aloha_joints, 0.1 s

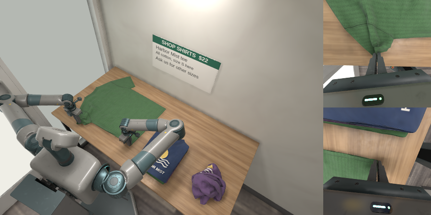R joints 93 23 -110 126 -99 73 24, 433 -58 30, 0 0 -100, -99 17 0, 5. L joints 90 77 -105 129 -99 79 -127, 425 404 43, 0 0 -100, -1 -100 0, 5. Torso joints 716. Base. Camera -102 -517 1319, 58 24 -78, 42 -91 4
[1.576, 1.337, -1.825, 2.256, -1.730, 1.377, -2.217, 0.04, 1.621, 0.406, -1.913, 2.204, -1.730, 1.280, 0.413, 0.04, 0.716, 0.000, 0.000, 0.000]

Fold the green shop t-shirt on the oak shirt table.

[1.573, 1.341, -1.826, 2.259, -1.735, 1.374, -2.216, 0.00, 1.619, 0.405, -1.914, 2.203, -1.732, 1.279, 0.414, 0.05, 0.716, 0.000, 0.000, 0.000]
